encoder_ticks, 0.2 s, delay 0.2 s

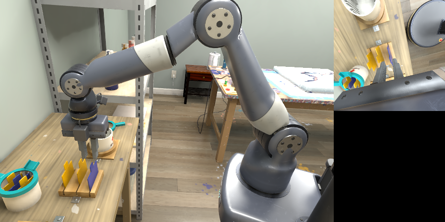R joints -23 44 67 0 69 92, 553 211 123, 0 -1 -100, -93 -36 0, 20. Torso joints 511. Camera 194 591 536, 29 -83 -47, -93 -36 6
1784,2554,2808,2046,2832,3098,20,511

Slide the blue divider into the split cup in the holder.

1780,2563,2826,2049,2805,3106,20,511
